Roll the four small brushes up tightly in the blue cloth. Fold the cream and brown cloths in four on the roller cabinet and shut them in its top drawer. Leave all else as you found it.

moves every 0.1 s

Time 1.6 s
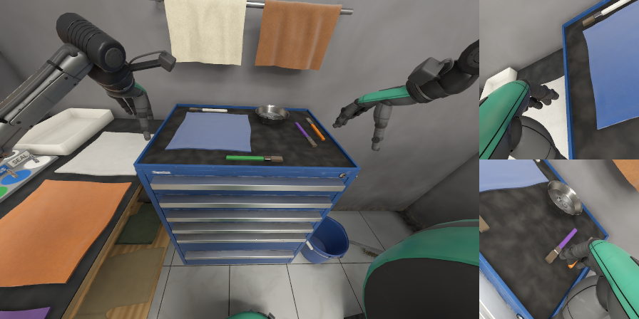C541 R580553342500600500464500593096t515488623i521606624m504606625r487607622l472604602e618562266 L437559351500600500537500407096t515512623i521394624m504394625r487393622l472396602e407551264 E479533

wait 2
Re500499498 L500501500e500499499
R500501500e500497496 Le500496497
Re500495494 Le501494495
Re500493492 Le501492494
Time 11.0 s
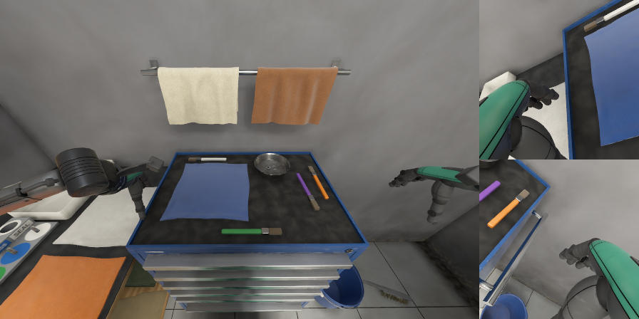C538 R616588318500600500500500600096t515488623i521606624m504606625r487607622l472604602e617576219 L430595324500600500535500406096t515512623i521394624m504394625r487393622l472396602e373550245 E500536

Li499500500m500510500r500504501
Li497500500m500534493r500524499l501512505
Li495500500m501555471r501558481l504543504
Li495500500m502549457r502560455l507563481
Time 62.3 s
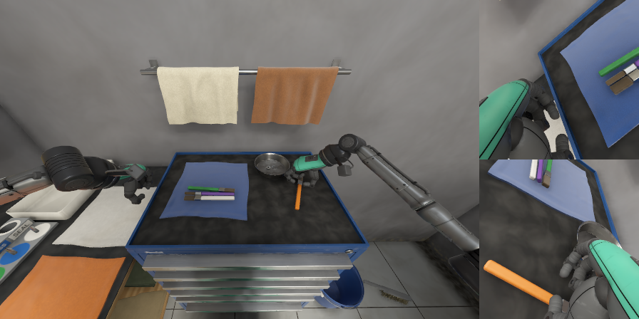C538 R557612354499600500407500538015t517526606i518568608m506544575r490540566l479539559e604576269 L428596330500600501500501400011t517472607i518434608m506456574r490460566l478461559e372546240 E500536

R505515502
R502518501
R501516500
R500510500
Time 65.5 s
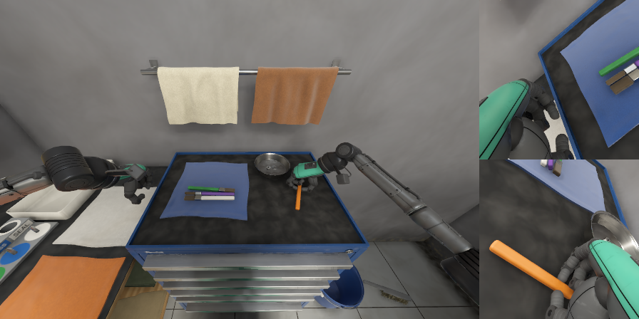C538 R558620355500600500406500535003t517533606i518559607m507544573r490540565l479539559e602578269 L428596330500600501500501400011t517472607i518434608m506456574r490460566l478461559e372546240 E500536

Rt501504499i501496499m500500497r500500497
Rm500500497r500500497l501500498
Rt500503499m500500497r500500497l501501498
Rm500500497l500501498
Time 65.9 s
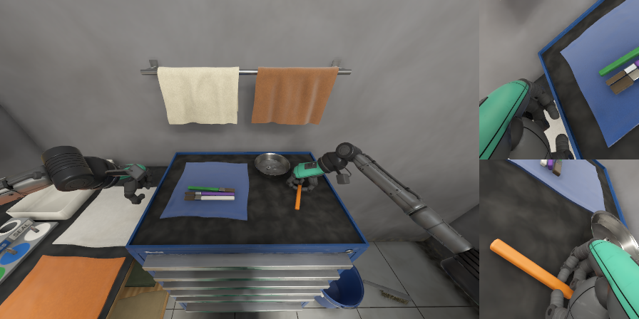C538 R558620355500600500406500535003t518533606i519558608m507544569r490540561l479540555e602578269 L428596330500600501500501400011t517472607i518434608m506456574r490460566l478461559e372546240 E500536

Rm500500497r500501497l500500498
hold
Rm500500497l500501498
hold
Rm500501498r499501499
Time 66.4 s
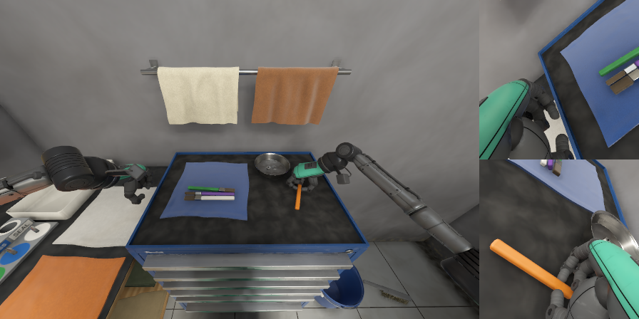C538 R558620355500600500406500535003t518533606i519558608m507544565r490541558l479541552e602578269 L428596330500600501500501400011t517472607i518434608m506456574r490460566l478461559e372546240 E500536

hold
hold
R500496500
R500493499
R500490500
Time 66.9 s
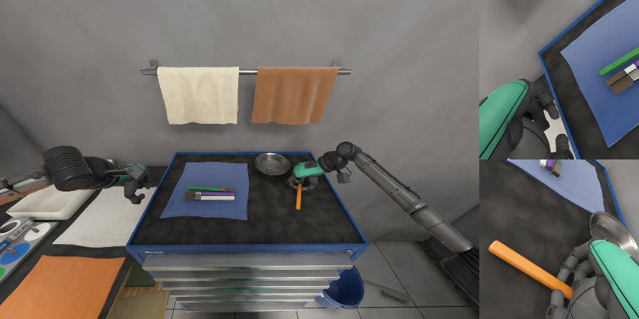C538 R558619355500600500406500535003t518533606i519558608m507545564r490541558l478541552e602577269 L428596330500600501500501400011t517472607i518434608m506456574r490460566l478461559e372546240 E500536

R500490499
R498489499
R496490498500501500500
R490490496500506500500
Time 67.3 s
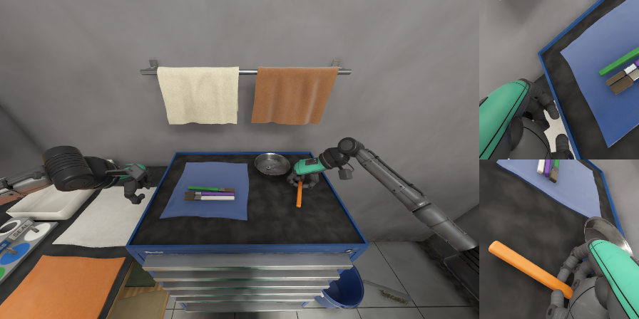C538 R557615354500600500407500536003t518533606i519558608m507545564r490541558l478541552e603577270 L428596330500600501500501400011t517472607i518434608m506456574r490460566l478461559e372546240 E500536

R485490494500511500500
R479489492500515500500
R477489491500517500500
R474491491500517500500
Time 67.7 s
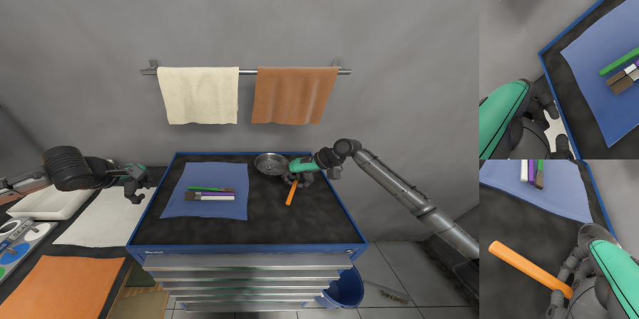C538 R550611352501600500415500553003t518533606i519558608m507545564r490541558l478541552e605577267 L428596330500600501500501400011t517472607i518434608m506456574r490460566l478461559e372546240 E500536

R473492492500517500500
R472495494500517501500
R472497496500518501500
R471498497500518500500
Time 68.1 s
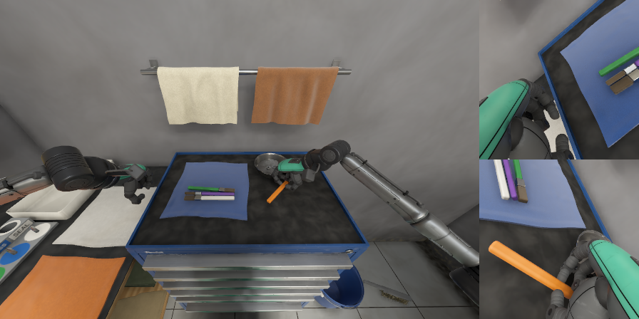C538 R539609349500600500430500571003t518533606i519558608m507545564r490541558l478541552e603579266 L428596330500600501500501400011t517472607i518434608m506456574r490460566l478461559e372546240 E500536

R471498497500518500500
R471498497500518500500
R471499497500518500500
R471499498501517500500
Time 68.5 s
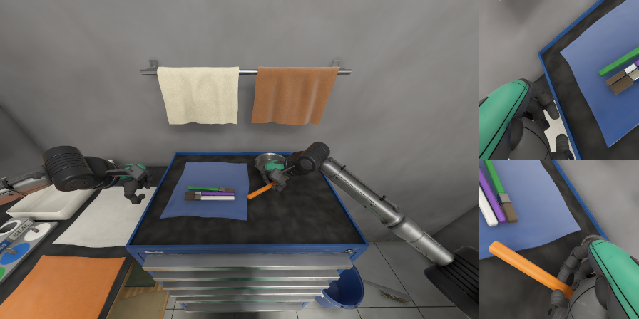C538 R527609348500600499450501587003t518533606i519558608m507545564r490541558l478541552e597583270 L428596330500600501500501400011t517472607i518434608m506456574r490460566l478461559e372546240 E500536

R471499498501517500500
R470499498501517500500
R469498499500516500500
R467499500500513500500
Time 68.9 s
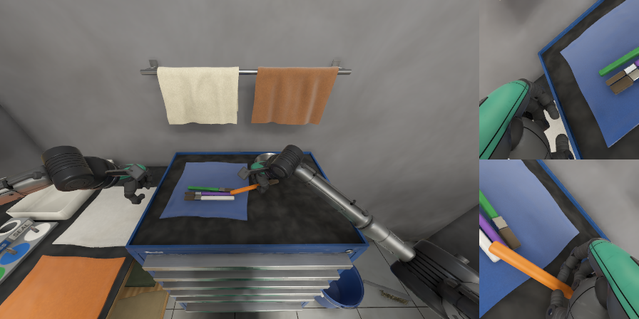C538 R515608348500600500472500596003t518533606i519558608m507545564r490541558l478541552e586587275 L428596330500600501500501400011t517472607i518434608m506456574r490460566l478461559e372546240 E500536

R465500502500511500500e468502516
R463501503500509500500
R463500504500509500500
R463500504501508500500
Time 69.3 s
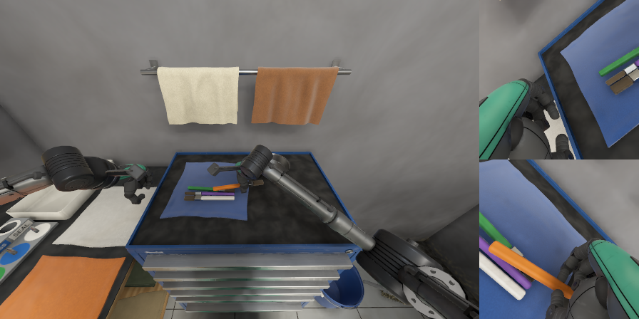C538 R501609349500600499486501599003t518533606i519558608m507545564r490542558l478541552e572588281 L428596330500600501500501400011t517472607i518434608m506456574r490460566l478461559e372546240 E500536

R463500503501508500500
R464501503501509500500
R466501503500508500500
R470502502500506500500
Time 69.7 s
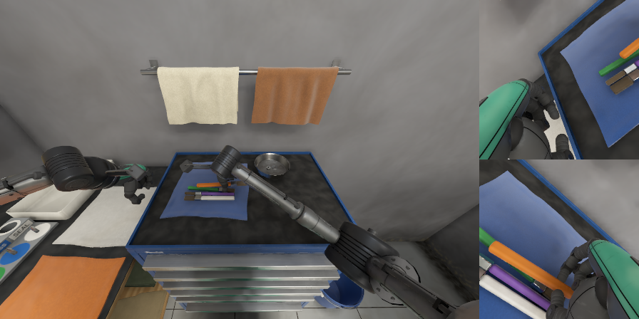C538 R486609350500600500498500600003t518533606i519558608m507545564r490542558l478541552e557587284 L428596330500600501500501400011t517472607i518434608m506456574r490460566l478461559e372546240 E500536

R475502501
R479503501
R483503501t501502499i500496497r500501500
R490502500
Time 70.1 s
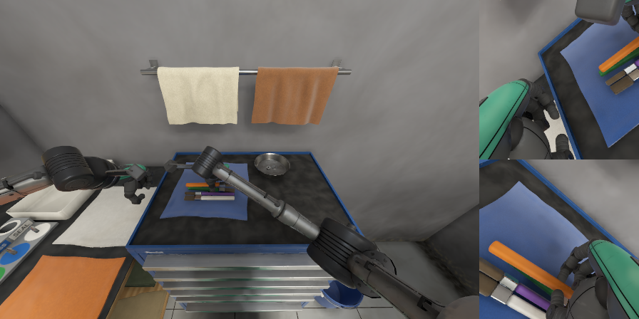C538 R477611351501600499500501600003t518533606i519558608m507545564r490542558l478541552e548585286 L428596330500600501500501400011t517472607i518434608m506456574r490460566l478461559e372546240 E500536

hold
hold
hold
R500500500
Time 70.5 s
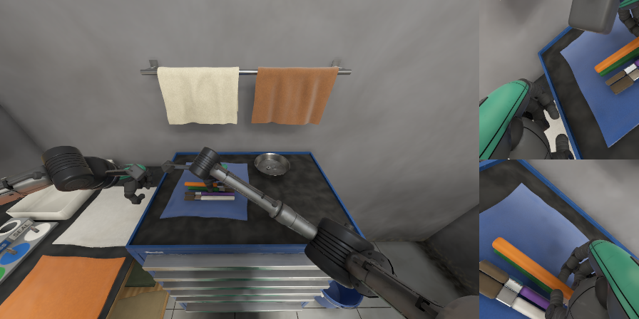C538 R476611351500600500500500600003t519533606i518558607m507545564r490542558l478541552e548585285 L428596330500600501500501400011t517472607i518434608m506456574r490460566l478461559e372546240 E500536

R500502501
R500504501501501500500
R500505501
R500506501500502500500
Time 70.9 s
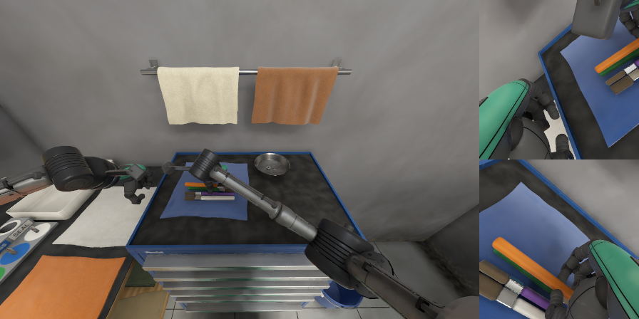C538 R476612351500600500501500600003t519533606i518558607m507545564r490542558l478541552e548586285 L428596330500600501500501400011t517472607i518434608m506456574r490460566l478461559e372546240 E500536

R500498500500500500500
hold
hold
hold
hold
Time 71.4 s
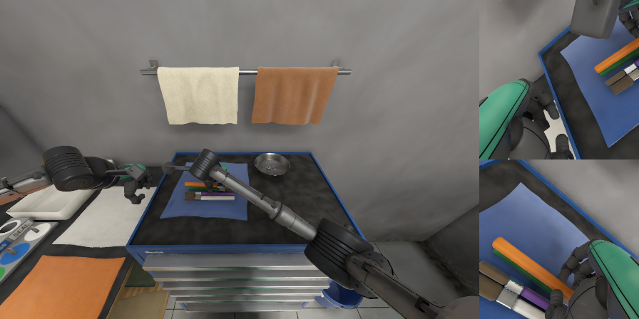C538 R476612351500600500501500600003t519533606i518558607m507545564r490542558l478541552e548586285 L428596330500600501500501400011t517472607i518434608m506456574r490460566l478461559e372546240 E500536

hold
R500500500500501500500i501497499
Rt500501500i500499500
Rt500499500i500501500
Rt500498500i500502499
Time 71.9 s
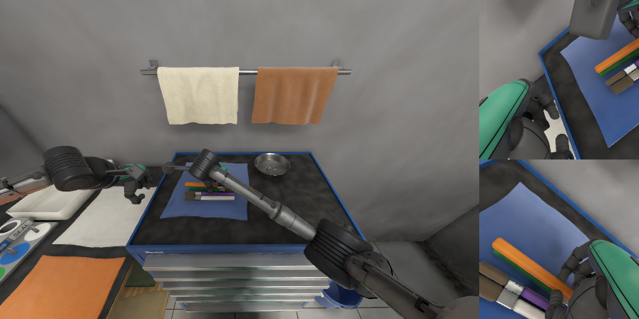C538 R476612351500600500502500600004t519532607i518559608m507545564r490542558l478541552e547586285 L428596330500600501500501400011t517472607i518434608m506456574r490460566l478461559e372546240 E500536

Rt500497500
Rt500497500i500503500
Ri499503500m500500501r500500501l500500501
Ri499503501m500499505r500498503l500498503
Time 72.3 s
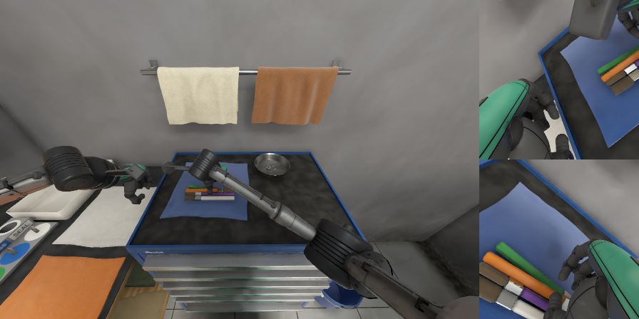C538 R476612351500600500502500600009t519529607i518563607m507545565r490542558l478541553e547586285 L428596330500600501500501400011t517472607i518434608m506456574r490460566l478461559e372546240 E500536

Rt499500500m500499507r500498504
Rm500499507r500498504l501498503
Rm500500505r500499503l501499503
Rr500500502l501500502
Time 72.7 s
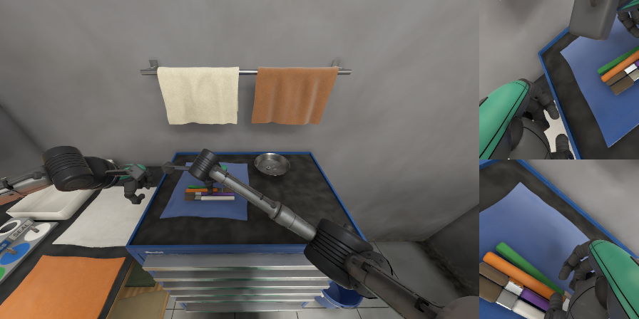C538 R476612351500600500502500600009t518529607i518564608m507544573r490540563l479538557e547586285 L428596330500600501500501400011t517472607i518434608m506456574r490460566l478461559e372546240 E500536

Rr500500502l500500502
Rr500500502
Rm500500501r500500502l500500502
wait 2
R502494497500499500500 L506503498500500498500
R505488494499499501500 L512506496500500497500
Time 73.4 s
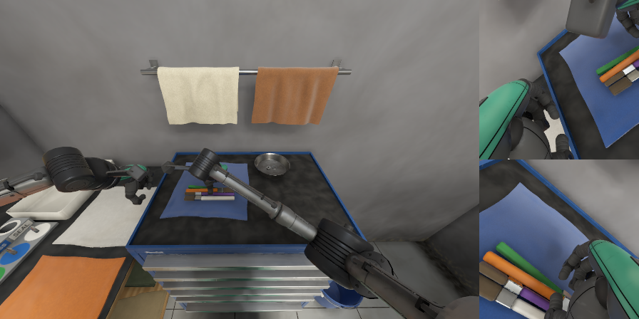C538 R477611351500600500501500600009t518529607i518564608m507544574r490540566l479539559e548586285 L429597329501600500500500400011t517472607i518434608m506456574r490460566l478461559e372546240 E500536

R509486489499499502500 L516508494500500496500
R513489484500499503500 L516507495500500496500
R519492478500499505500 L516507495500500496500
R523494473499500506500e533510490 L516508495500500496500
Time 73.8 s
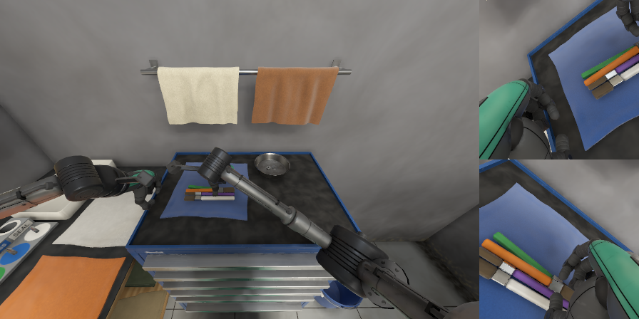C538 R482606344495600500500500600009t518529607i518564608m507544574r490540566l479539559e554589283 L436600327507600501500501400011t517472607i518434608m506456574r490460566l478461559e373549241 E500536

R525495471499500507500e539506491 L515508494500500496500
R524496470499500507500e538506488 L515508494500500495500
R522499470499500506500 L515508495500500496500
R518500471499500505500 L516508495500500496500
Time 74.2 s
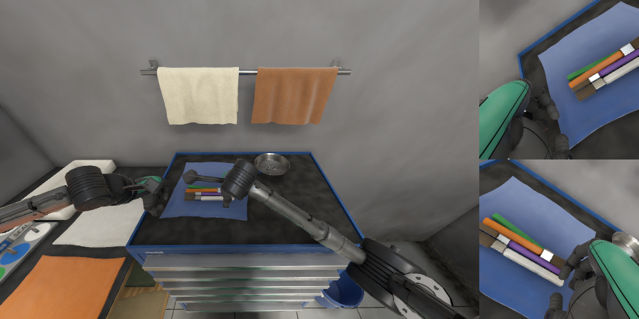C538 R491605332486599500500500600009t518529607i518564608m507544574r490540566l479539559e569592278 L442604325512599501500501400011t517472607i518434608m506456574r490460566l478461559e373552242 E500536

R514502473499500504500 L515508495500500496500
R511503475499500503500 L514507495499500496500
R507502484 L509504497499500497500
hold
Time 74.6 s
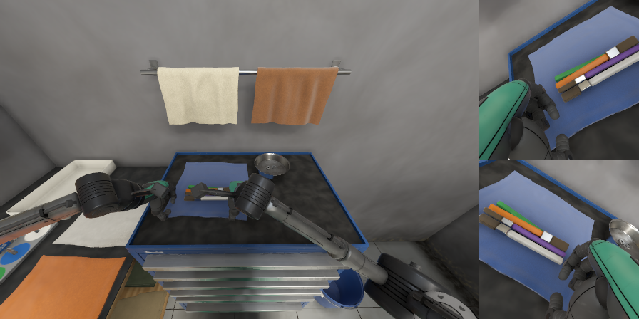C538 R495606324482598500500500600009t518529607i518564608m507544574r490540566l479539559e575595271 L447606324517598500500500400011t517472607i518434608m506456574r490460566l478461559e374556243 E500536

L500500500
hold
hold
Lt500501501i499499502
Lt501507508i498491510
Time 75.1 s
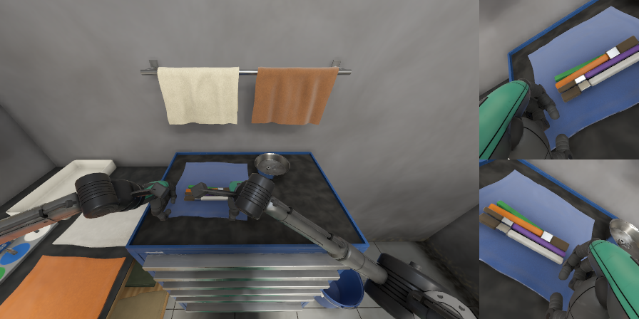C538 R495606324482598500500500600009t518529607i518564608m507544574r490540566l479539559e575595271 L447606324517598500500500400012t517472607i518434609m506456574r490460566l478461559e374556242 E500536

Lt501519516i497476516
Lt501532516i498468513
Lt498531508i500474505
Lt498521501i501487500
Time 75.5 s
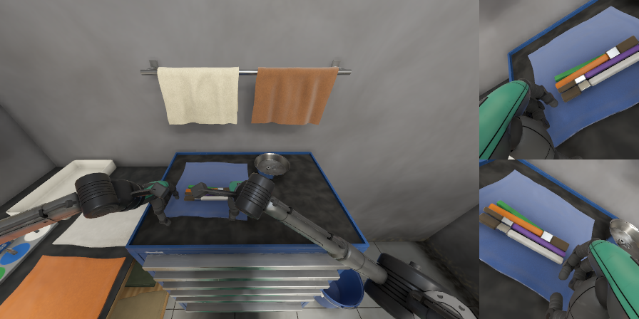C538 R495606324482598500500500600009t518529607i518564608m507544574r490540566l479539559e575595271 L447606324517598500500500400058t518502625i515401625m506456574r490460566l478461559e374556242 E500536

Lt497509499i500493499
Lt498504499i500496499
hold
hold
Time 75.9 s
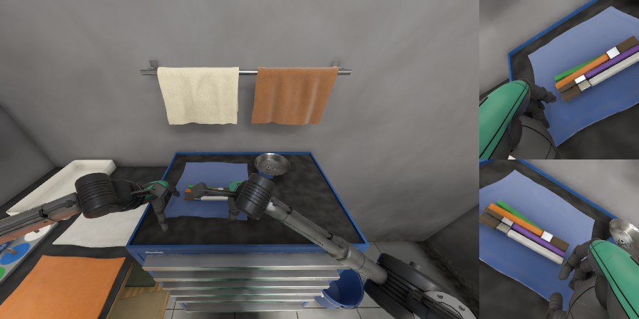C538 R495606324482598500500500600009t518529607i518564608m507544574r490540566l479539559e575595271 L447606324517598500500500400070t515511623i515396624m506456574r490460566l478461559e374556242 E500536

Rt500500501i500502502
Rt500493509i498510511
Rt501479517i497525517
Rt499467516i498533513
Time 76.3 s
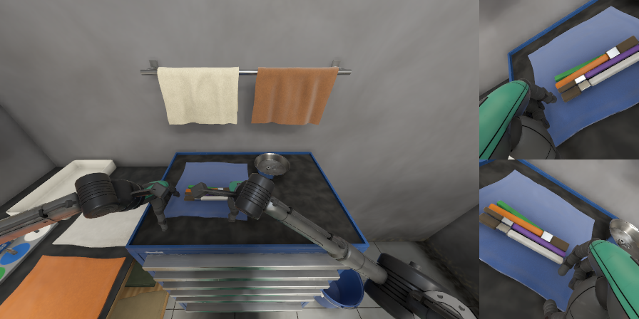C538 R495606324482598500500500600032t518516620i515582624m507544574r490540566l479539559e575595271 L447606324517598500500500400070t515512623i515397625m506456574r490460566l478461559e374556242 E500536

Rt498467508i500527505
Rt498478500
Rt498490498i500507498
hold
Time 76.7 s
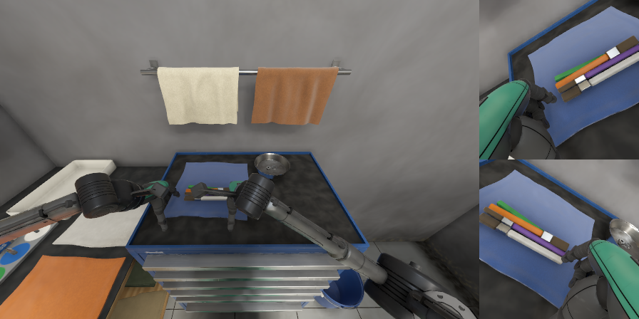C538 R495606324482598500500500600070t516488623i515604624m507544574r490540566l479539559e575595271 L447606324517598500500500400070t515512623i515397625m506456574r490460566l478461559e374556242 E500536

Ri500503499
hold
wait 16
R500502501t500502501i500493502 L500502502t500493502i500502501
R501504503t500507501i500487502 L500504504t500488501i500508501
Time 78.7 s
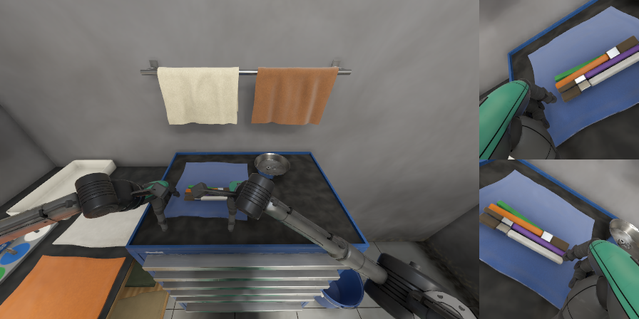C538 R495606324482598500500500600071t515488623i515605624m507544574r490540566l479539559e575595271 L447606324517598500500500400069t515511623i515397625m506456574r490460566l478461559e374556243 E500536

R501505504t500511501i500484501 L500505505t500485501i500512501
R501505504t500514501i500488500 L500504506501500500500t500489500i500512500
R500505504i500489500 L500504506t500490500i500510500
R500505504501500500500i500487500 L499505505t500488500i500510500
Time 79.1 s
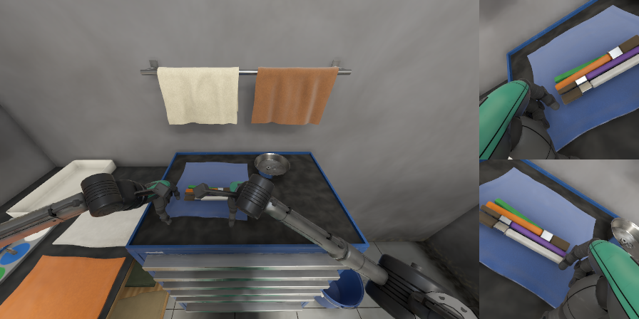C538 R495608325482598499500501600047t515503626i515587625m507544574r490540566l479539559e576595271 L447608326517598500500500400046t515495625i515412626m506456574r490460566l478461559e375559243 E500536

R500505504t500503498i500488500 L500505505t500488500i500511500
R501505503t500508499i500488500 L500505505t500490500i500510500
R501504504t500511500i500489500 L500504505t500491500i500511500
R501504504t500512500i500495500 L499504505t500491500
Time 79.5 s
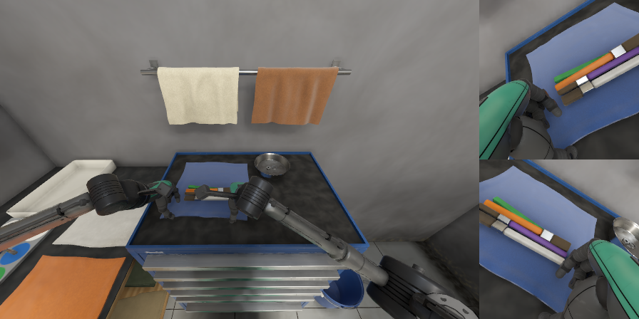C538 R495610327482598500500500600032t515511624i515571626m507544574r490540566l479539559e576596270 L447611328517598500500500400026t515482625i515425626m506456574r490460566l478461559e376561244 E500536

Rt500511500i500496500 Lt500492500i500507500
Rt500510500 L500501502t500497500i500505500
Rt500499500i500497500 Lt500499499i500504499
Rt500506499i501491498m500500499r500500499l500501499 Lt500493498i500509498m500500499r500500499l501500499
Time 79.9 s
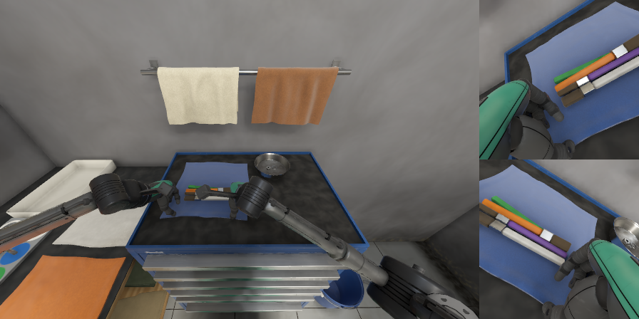C538 R495611328483598500500500600019t515521625i515567626m507544574r490540566l479539559e576596270 L447611329517598500500500400016t515475625i515432626m506456574r490460566l478461559e376562245 E500536

R500500500t500503500i499500500m499500500r500500501l500501500 Lt500498500i499500500m500500501r500500501l501500500
Rt500505500 Li500498500r500500501
Rt500501500i500502500r500500501l501500501 Lm500500501r500500501
Rt500502500i500502500 Lt500501500i500499500
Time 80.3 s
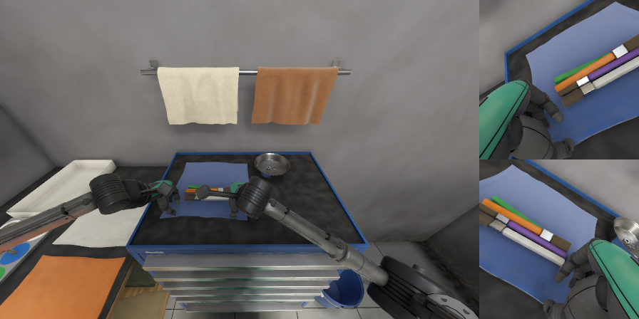C538 R495611328483598500500500600015t515525624i515565625m506544574r490540566l479539560e576596270 L447611329517598500500500400014t515473624i515433625m506456575r490460567l479461559e376562245 E500536

hold
hold
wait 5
R500502500 L500502500
R499505500 L500505499
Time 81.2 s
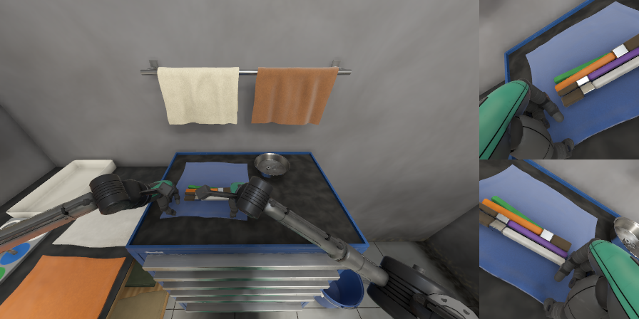C538 R495612328483598500500500600014t516526624i515567625m506544574r490540566l479539560e576596270 L446612329517598500500500400014t515473624i515433625m506456575r490460567l479461559e376562245 E500536

R499508500 L500508499
R499509500500499500500 L501509500
R499508500 L501509500500501500500
R500506500 L501506500
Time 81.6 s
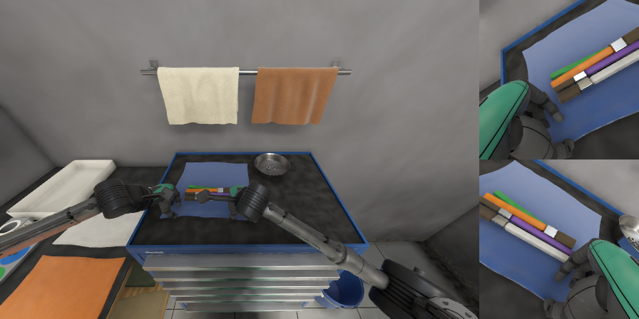C538 R495615328483598500499500600014t516526624i515567625m506544574r490540566l479539560e577596269 L447615329517598500499500400014t515473624i515433625m506456575r490460567l479461559e377563245 E500536

R500504500 L500503499
R500503500 L501503499
R499503500
R499503500
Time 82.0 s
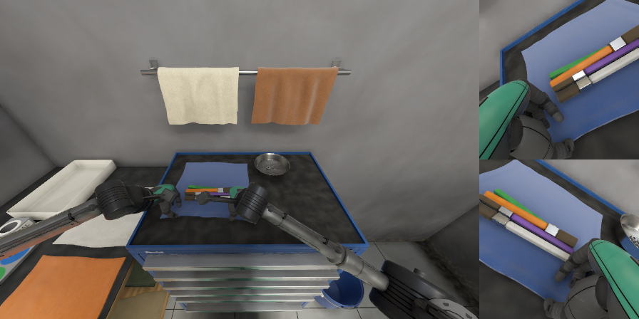C538 R495616328483598500500499600014t516526624i515567625m506544574r490540566l479539560e577597269 L447616329517598501499501400014t515473624i515433625m506456575r490460567l479461559e377564245 E500536

L500502500
R500503499
Rt499500500 L500503500
Lt500501500
Lt500501501
hold
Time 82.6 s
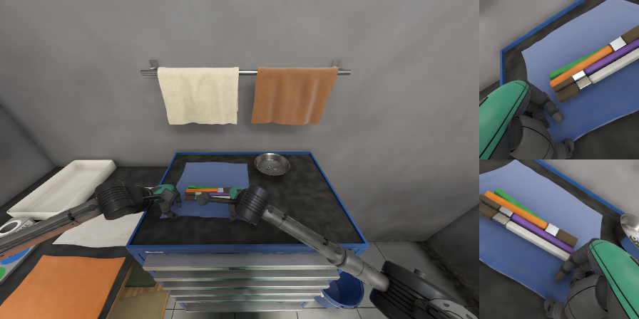C538 R495616328482598501500499600014t515526624i515567625m506544574r490540566l479539560e577597269 L447616330517598501499501400014t515473624i515433625m506456575r490460567l479461559e377564245 E500536

Li500499501
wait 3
Lt500502500
Rt500502500i499498500 Lt500497500i500504500
Rt500504500i500496500 Lt500494500i500506500
Rt500504500 L500502500i500507500
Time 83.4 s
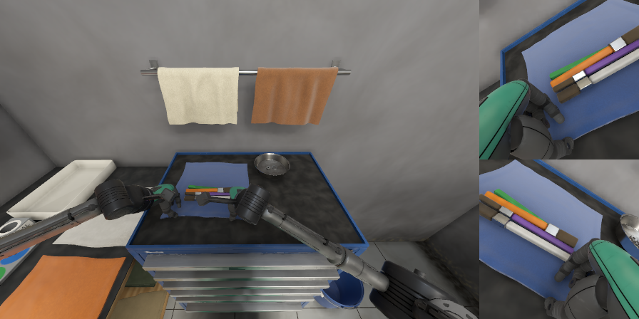C538 R495616328482598501499499600011t515529624i515567625m506544574r490540566l479539560e577597269 L447615330517598501499501400009t515470625i515436626m506456575r490460567l479461559e377564245 E500536

Rt500504500i500495500 Lt500494499i501508499
R500502500t500504500i500495500 L500503499t500494499i501508499
Ri500494500 Li501507500
R500503499t500504500i501494500 Li501506500
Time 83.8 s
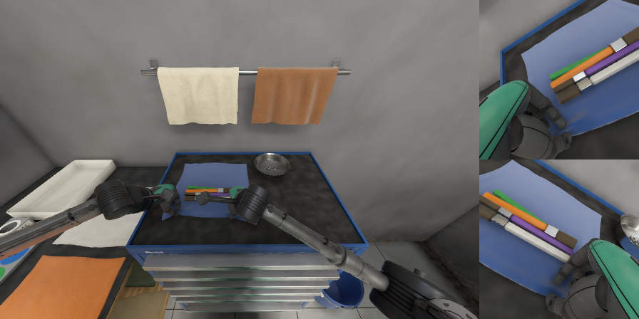C538 R495616328482598501499499600005t515533624i515562626m506544574r490540566l479539560e577597269 L447615330517598501499501400000t515464624i516443626m506456575r490460567l479461559e377564245 E500536

Rt500504500i501493500 Lt500497500i501506499
Rt500504500i501493500 Lt500497500i501508498
Rt500504500 Lt500496500
R500503500t500505500i500498499 Lt500495500i500502500
